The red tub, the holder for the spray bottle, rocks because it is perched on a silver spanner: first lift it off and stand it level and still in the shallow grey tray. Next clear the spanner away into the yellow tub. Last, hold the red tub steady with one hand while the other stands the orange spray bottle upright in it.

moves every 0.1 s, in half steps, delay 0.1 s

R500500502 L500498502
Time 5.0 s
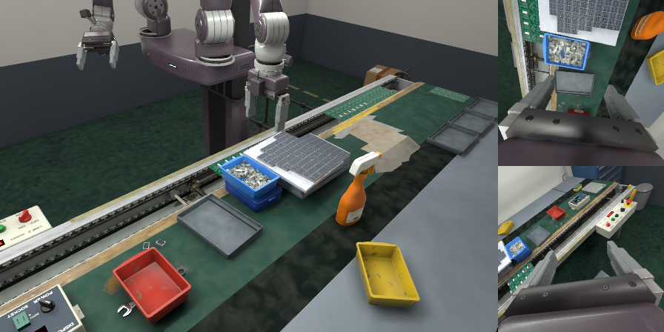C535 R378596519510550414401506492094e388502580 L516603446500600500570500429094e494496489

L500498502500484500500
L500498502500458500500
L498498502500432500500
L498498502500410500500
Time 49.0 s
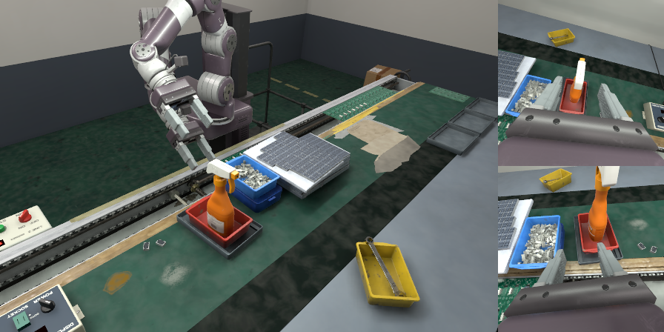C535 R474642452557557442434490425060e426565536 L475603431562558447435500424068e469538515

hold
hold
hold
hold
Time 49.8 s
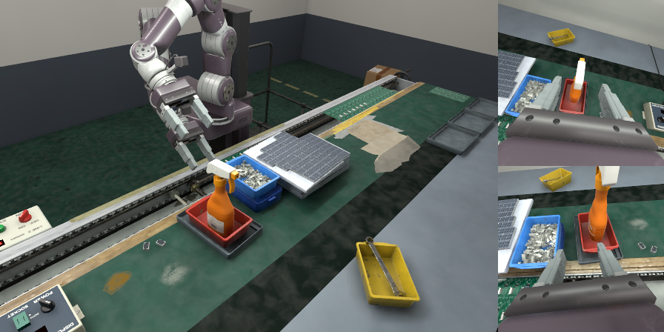C535 R474642452557558442434490425060e426565536 L475603431562557447435500424071e469538515

done
